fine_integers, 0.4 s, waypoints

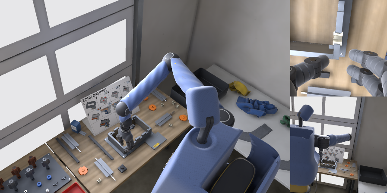R 576 -117 111, 1 1 -100, -100 5 -1, 32, tips 0 -28 177, 15 27 178, -15 26 178. Base. Camera -164 689 1736, 42 -55 -72, -76 -64 5
57630,-11747,11112,-21495,22710,-99,3175,0,-2796,17691,1517,2673,17788,-1517,2586,17823,0,0,0

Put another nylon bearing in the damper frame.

56825,3903,10103,-20398,23874,-42,3558,0,-3044,17681,1517,2907,17787,-1517,2802,17822,-4,-5,-4
